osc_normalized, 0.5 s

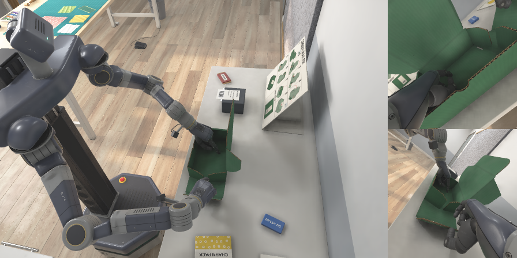R 584 -143 56, 7 27 -96, 24 93 28, 16, tips 17 26 102, 17 72 108, 6 43 74, -10 40 66, -21 39 60. L 541 122 3, 7 -2 -100, -99 12 -8, 0, tips 33 -78 94, 29 -114 120, 5 -40 64, -10 -38 59, -22 -37 55. Base. Camera 726 -608 973, -20 64 -74, 97 21 -8

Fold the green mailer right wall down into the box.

[0.007, -0.023, -0.014, -0.055, 0.022, 0.009, 0.80, 0.000, 0.019, -0.007, 0.006, -0.056, 0.000, 0.000, 0.000, 0.000, 0.000, 0.000, 0.000, 0.000, 0.000, 0.000, 0.000, 0.000, 0.000, 0.000, 0.000, 0.000, 1.00, 0.000, 0.000, 0.000, -0.005, 0.026, -0.005, 0.000, 0.000, 0.000, 0.000, 0.000, 0.000, 0.000, 0.000, 0.000, 0.000, 0.000, 0.000]
